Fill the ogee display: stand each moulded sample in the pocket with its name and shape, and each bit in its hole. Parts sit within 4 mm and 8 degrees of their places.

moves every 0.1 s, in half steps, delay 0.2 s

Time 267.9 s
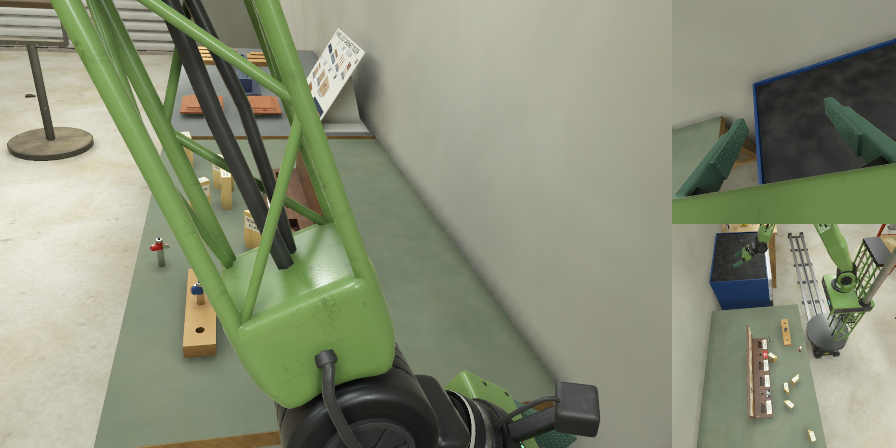C530 R560596311585552511514499401104e452461310

hold
R500492500
R500480500
R500458500
R500438500
R498436500
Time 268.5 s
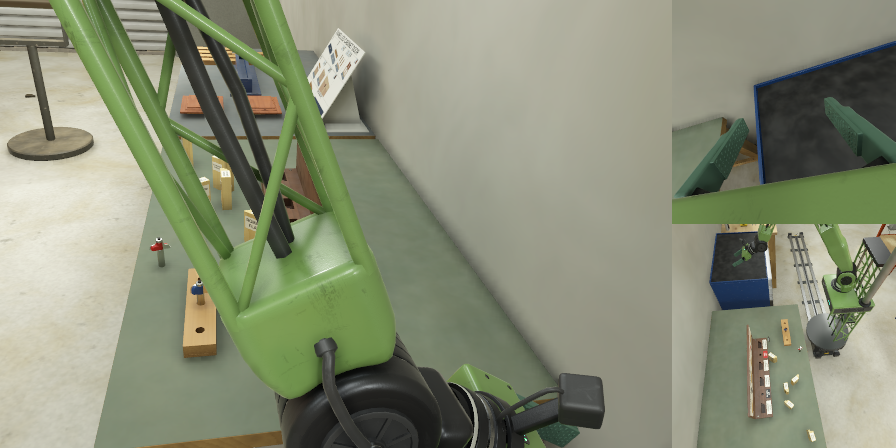C530 R560591311585552511513500401104e449458311

R500452500
R502474500
hold
hold
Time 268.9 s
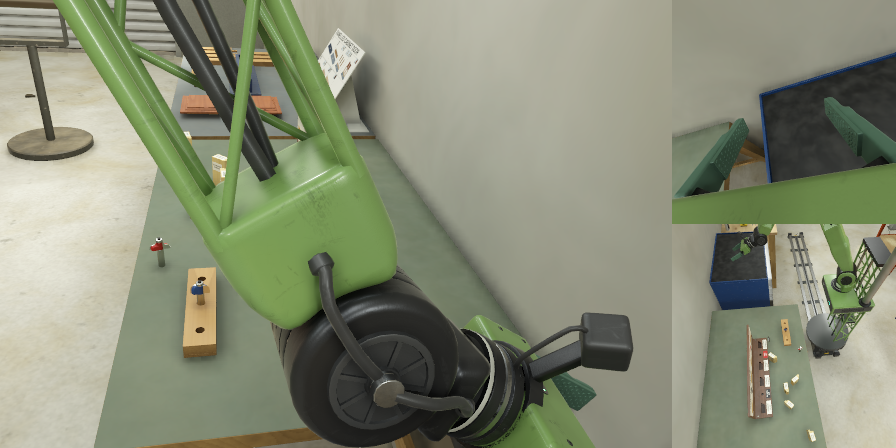C530 R560581311585552511514500401104e441453311

hold
hold
hold
B500500503
B500500511
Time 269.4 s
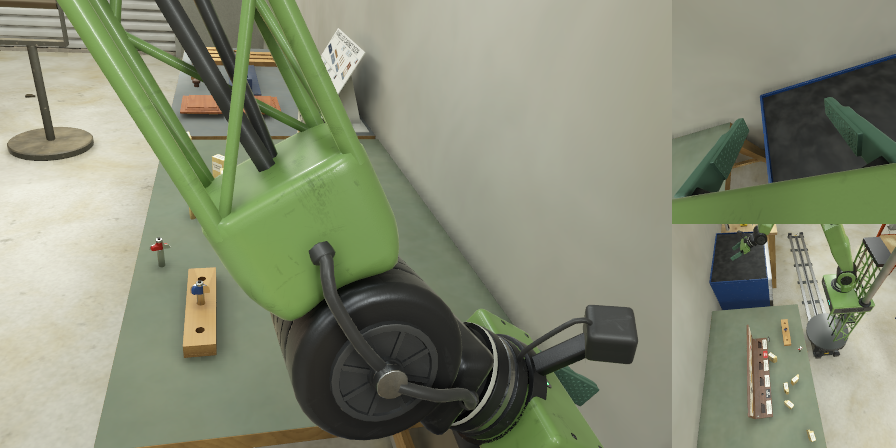C530 R560581311585552511514500401104e441453311

B500500523
B500500535
B500500545
B500500554
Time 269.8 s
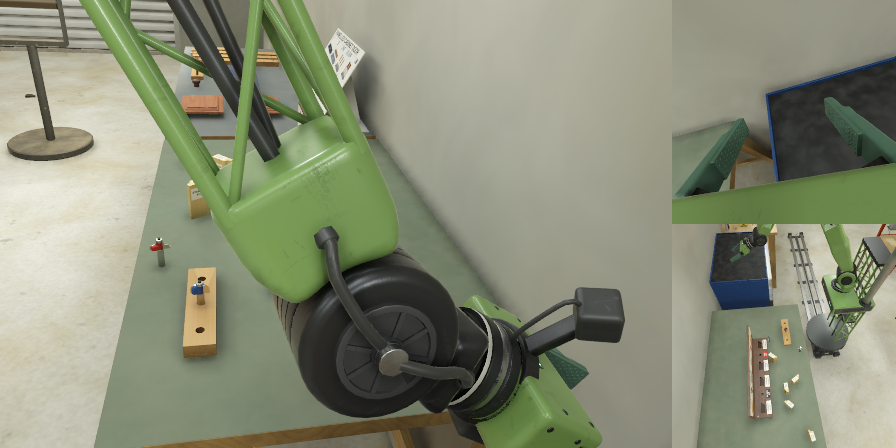C530 R560581321584552515518500402104e441453318

B500500563
B500500570
B500500575
B500500578
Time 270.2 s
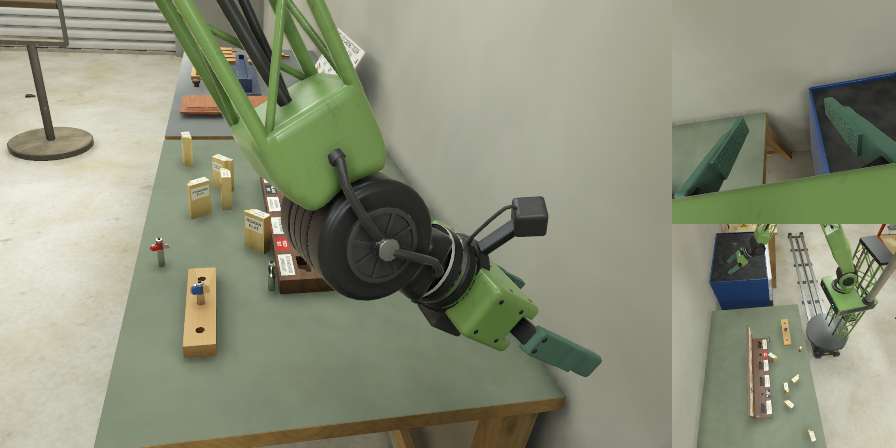C530 R556581359580552529534500406104e439453337

B500500580
B500500580
B500500578
B500500574
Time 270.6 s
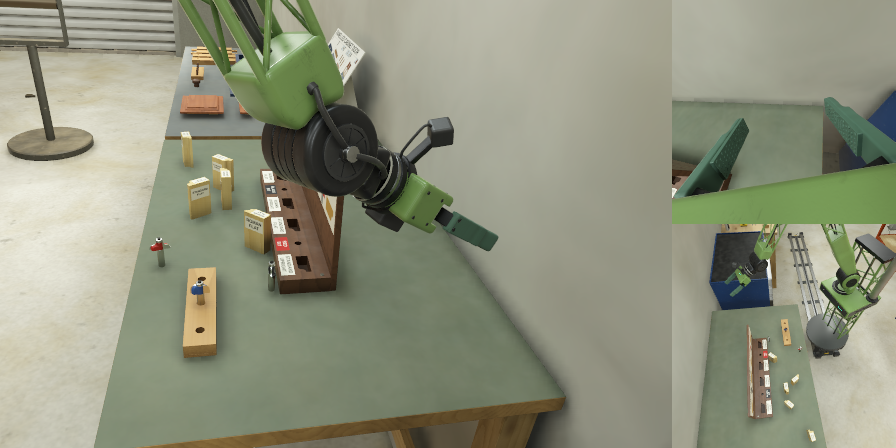C530 R541581410571552547555499416104e432453361

B500500569
B500500563
B500500555
B500500546
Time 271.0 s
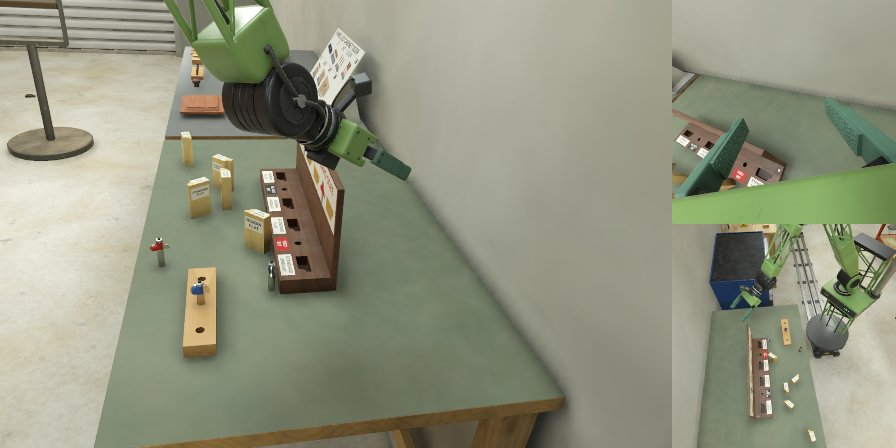C530 R517581452560552561571499430104e421453381

B500500535
B500500524
B500500512
hold
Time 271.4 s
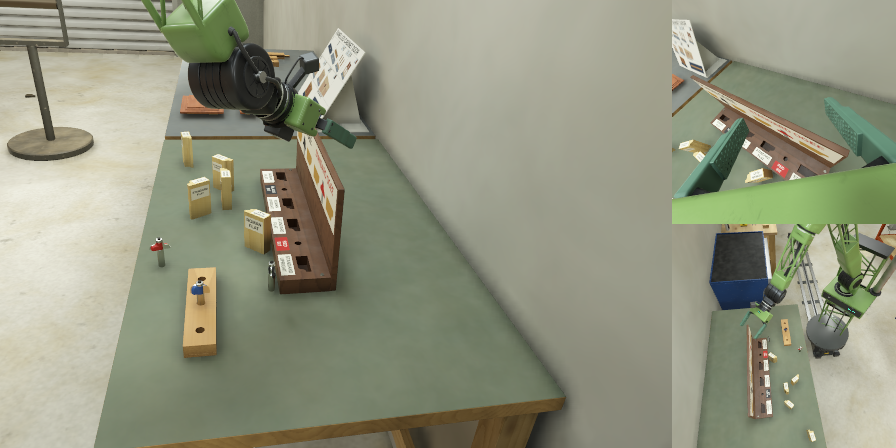C530 R498581474552552568580499440104e414453390

hold
hold
hold
R490506497500500502460
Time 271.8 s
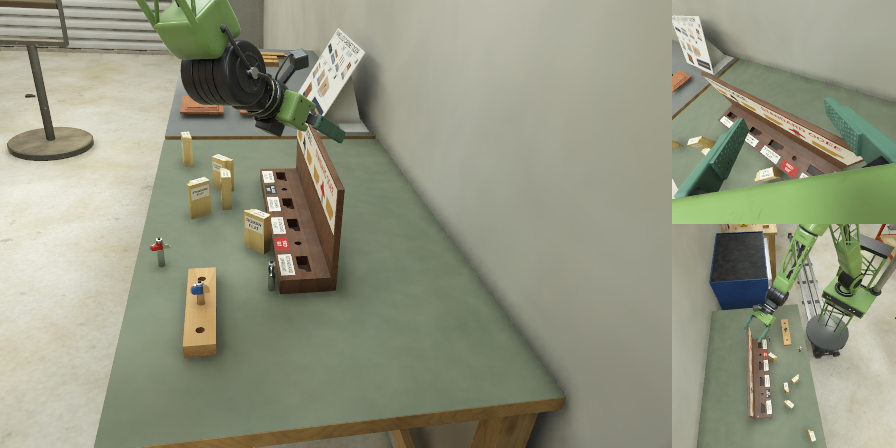C530 R497581476551552569581500441104e414453390

R480514494502502506460
R469520491505508516460
R465526489508512527460
R461526489507512533500
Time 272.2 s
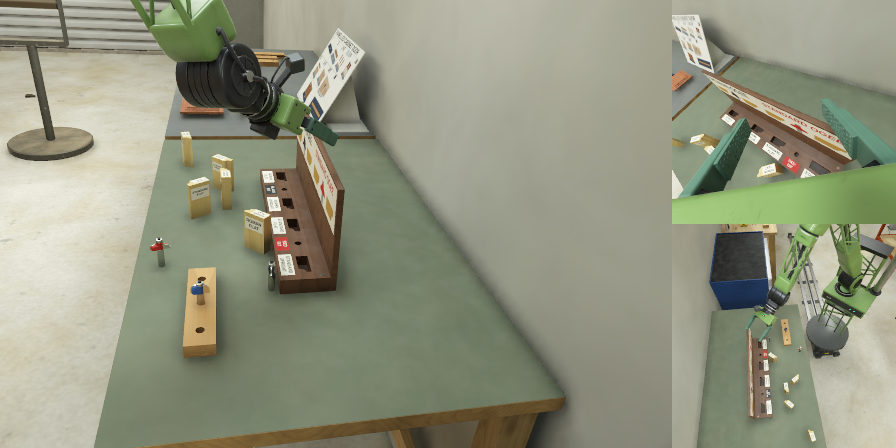C530 R492584474549555568578508438076e413452391

R463526489507514535500
R465524489507516535500
R465524489505516533500
R465526489505516533500
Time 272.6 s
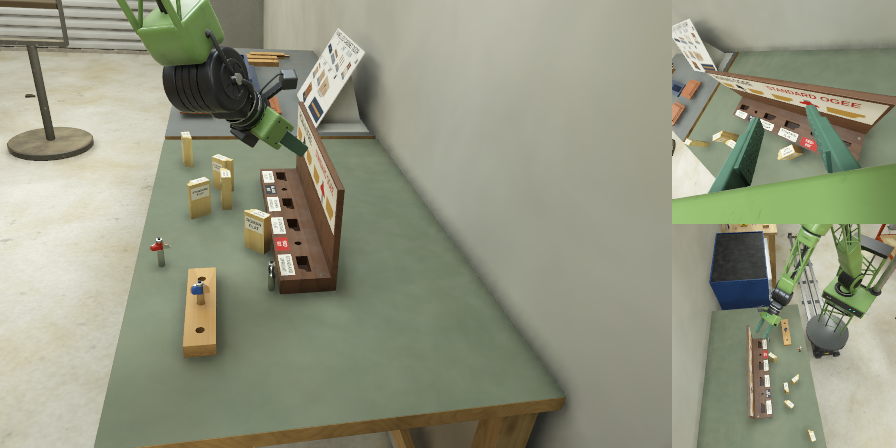C530 R484589472542562567566530431056e412452390

R463524489505516535500
R465524489503516534500
R465524489503518532500
R465526489503520532500
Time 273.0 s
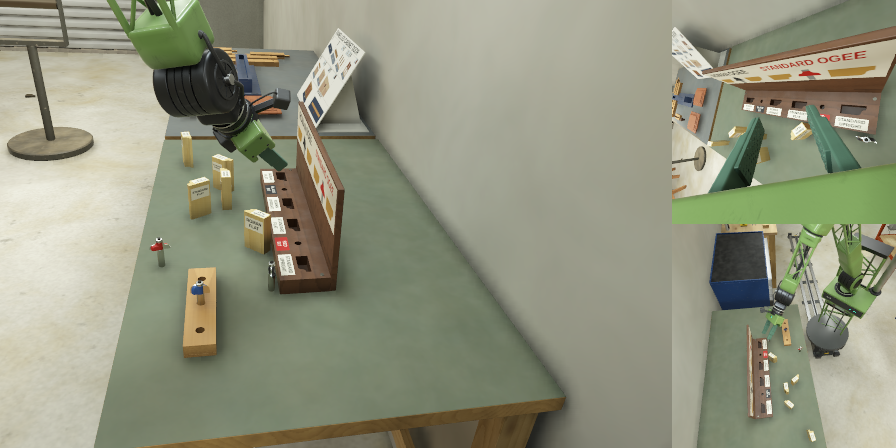C530 R477594470535568565550545426056e411451390

R465526489501520532500
R463524489501518532500
R463522489501518532500
R465524489499520532500
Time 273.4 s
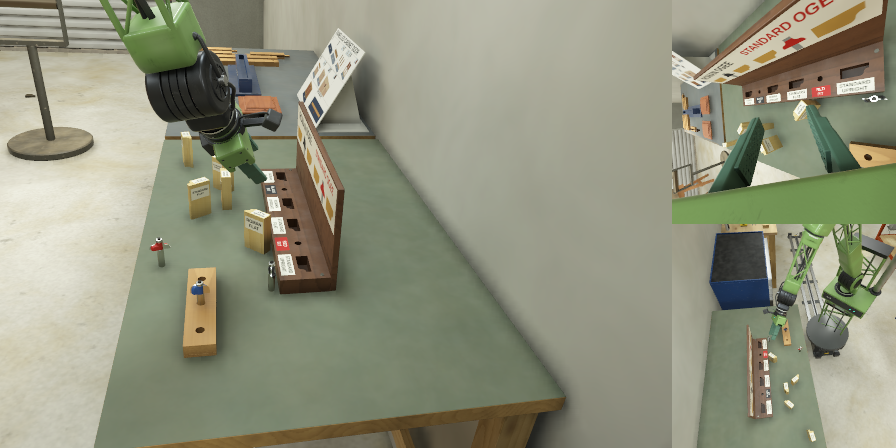C530 R469599468527574562527556422056e410451391

R465524489499522532500
R463524489499522532500
R463524487497522532500
R463524489496522530500
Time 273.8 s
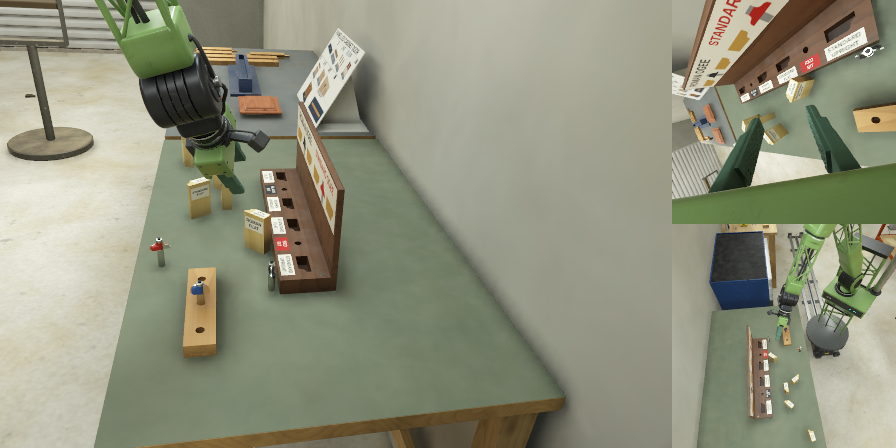C530 R462604466519579559501560420056e410452392

R465524489496522530500
R465524489496524530500
R465524489496524530500
R463524489496524530500
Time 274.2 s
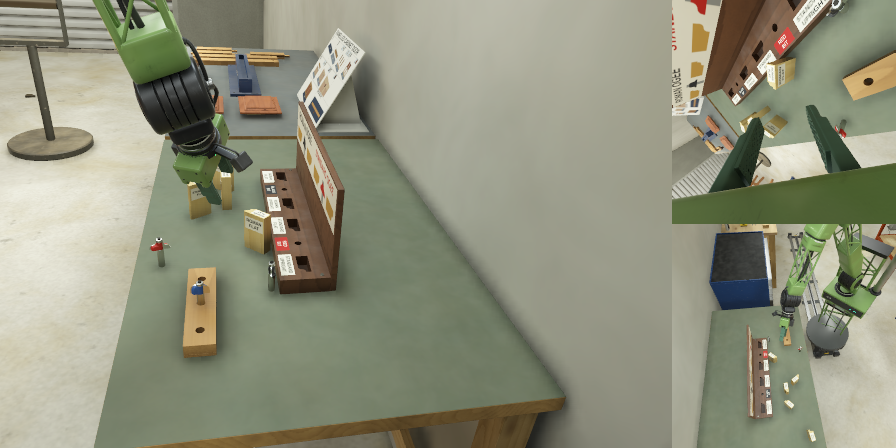C530 R454609463511583554475555420056e410453394

R463524487494524530500
R463524489492524527500
R465524491492524527500
R465526489492526527500
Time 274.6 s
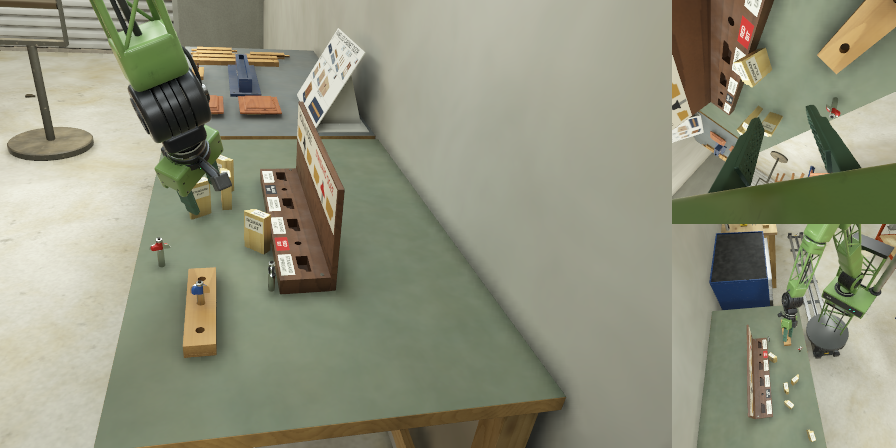C530 R446614461502587550450544425056e411454397

R465526489492526527500
R465526489490524527500
R467526489488524525500
R467526491488526525500
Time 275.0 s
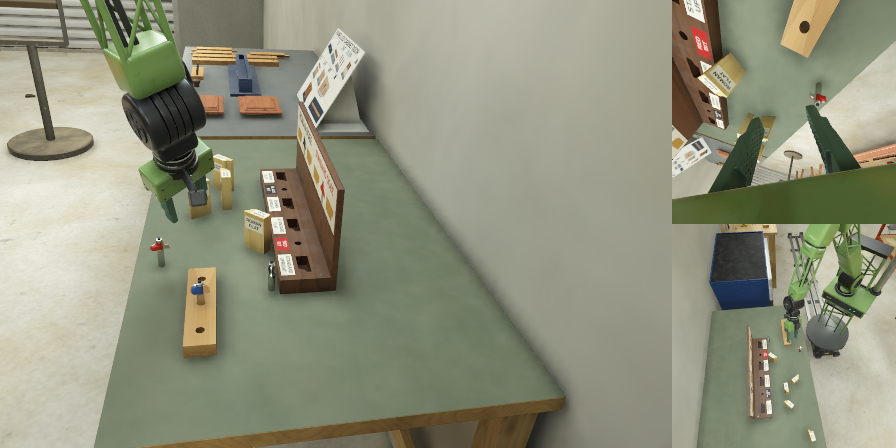C530 R439620459493589545430528434056e412456400

R464526493488526525500
R466530493488526523500
R466532493488524521500
R472528498491516515500
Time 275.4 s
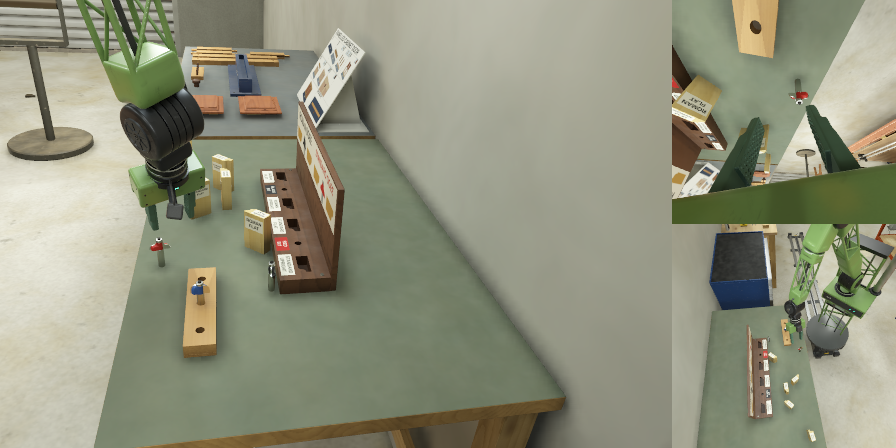C530 R431626457485591539415509448056e414459404

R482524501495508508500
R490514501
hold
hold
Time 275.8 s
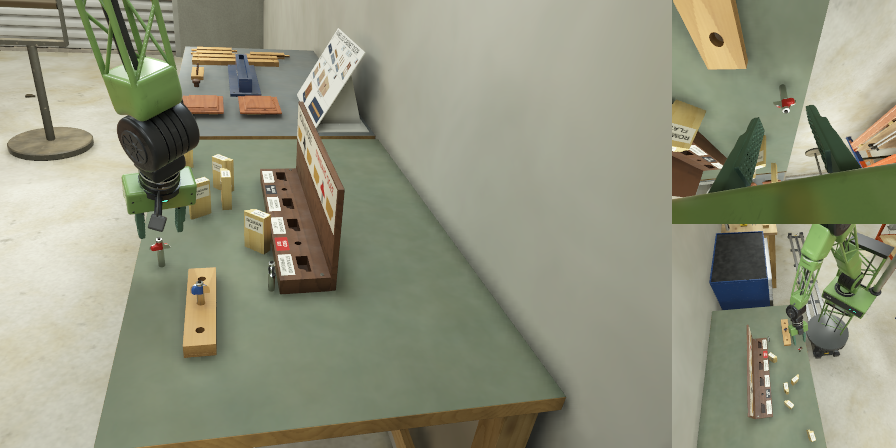C530 R427630457482591537411500455056e415462409

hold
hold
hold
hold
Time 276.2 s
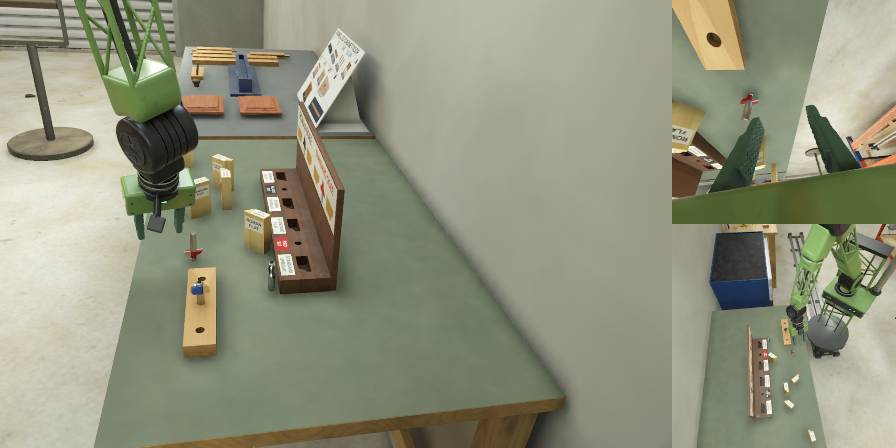C530 R427630457482591537411500454056e415462409

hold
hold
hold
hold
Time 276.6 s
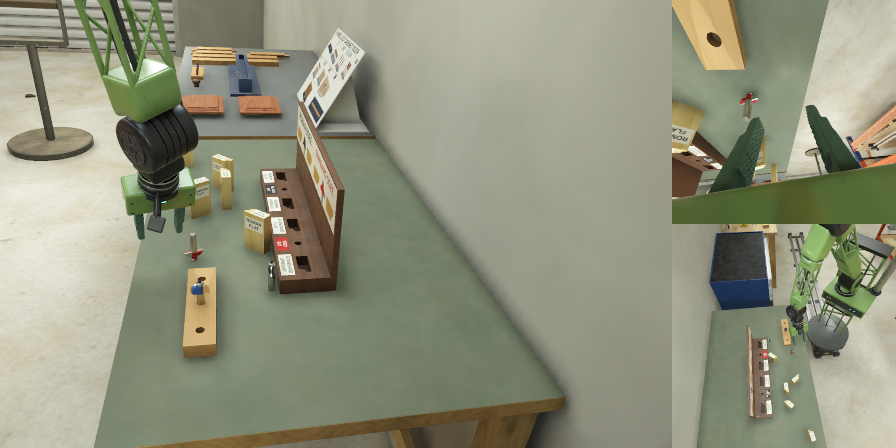C530 R427630457482591537411500454056e415462409

hold
R503504508504506504471
R509506519509512507500
R514508527515518507500
R514506531521524508500
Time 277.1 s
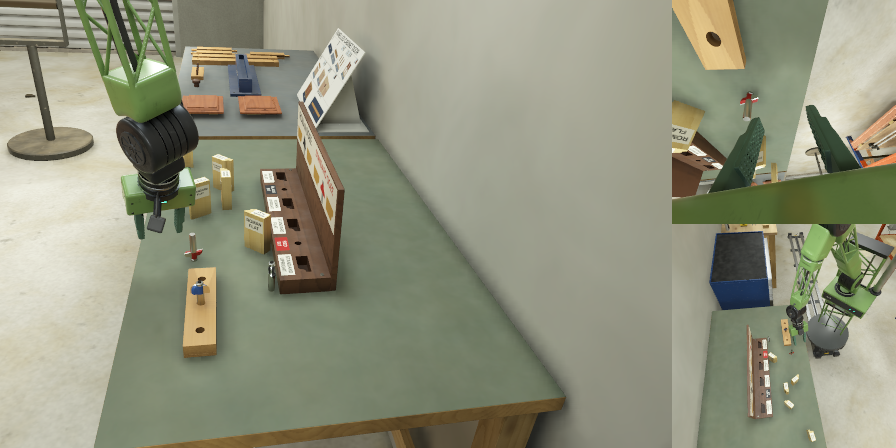C530 R427631458481590539410500457047e417464409

R518506531525528510500
R522506532525528508500
R522506530526528506500
R522508528526528504500
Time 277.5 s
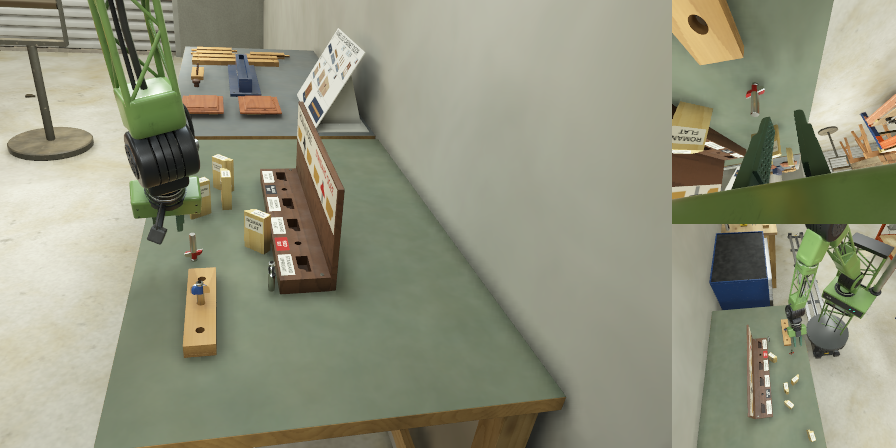C530 R431632465484581556404499474027e423469412

R526510524528528504500
R526510522526528504500
R525510516522522502500
R517508509516516499500
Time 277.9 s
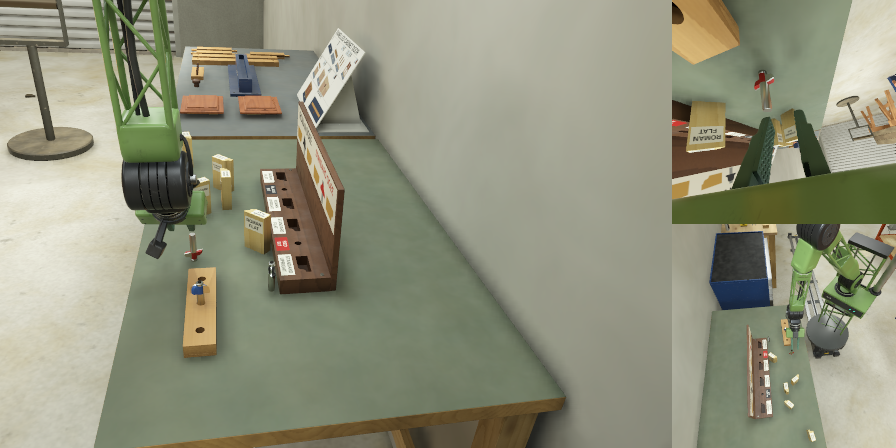C530 R436634471495569572400499494027e431477416

R512504505
hold
hold
hold
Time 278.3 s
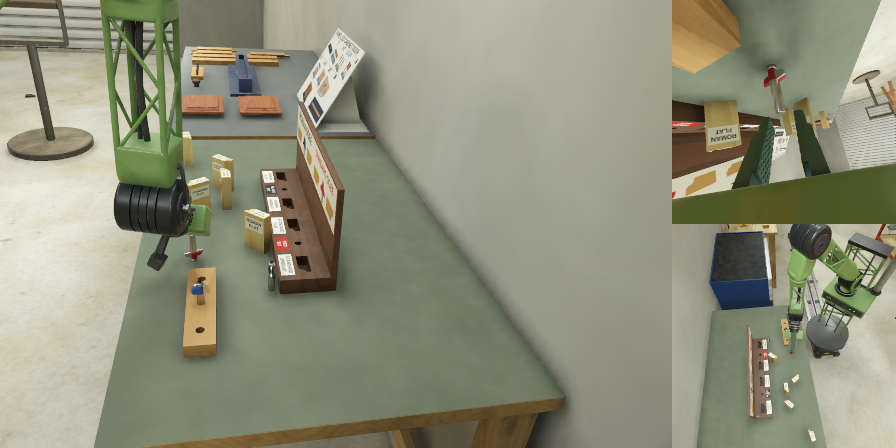C530 R440635472502562578400499503027e434481419

hold
R500508500
R500520500
R500536500502500500500
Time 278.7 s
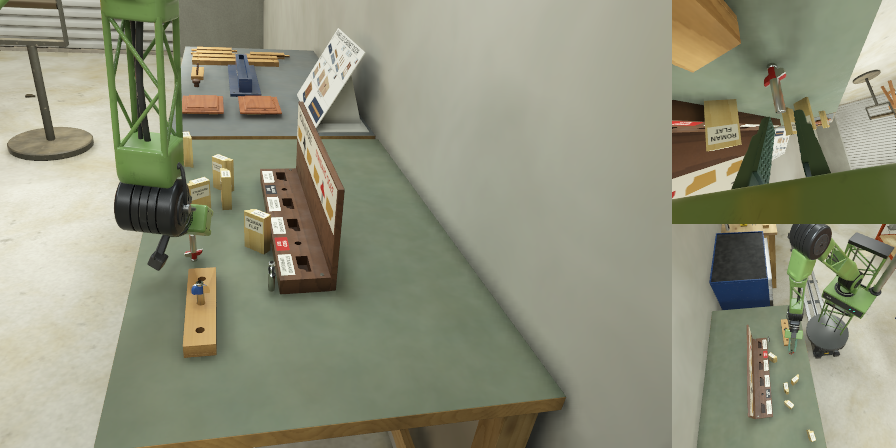C530 R440636472502562578400500503027e434481419

R498544500
R500538500
R500524500500500500473
R500508500
